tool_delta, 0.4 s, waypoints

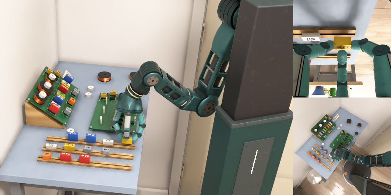R -3 901 1207, -2 93 -38, 83 -19 -53, 18, tips 0 -25 152, 23 13 151, -1 0 141. Base. Camera 949, 4 52 85, 100 -7 0

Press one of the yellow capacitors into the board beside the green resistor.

R496502487500500500490t500530483i463479475m508495494
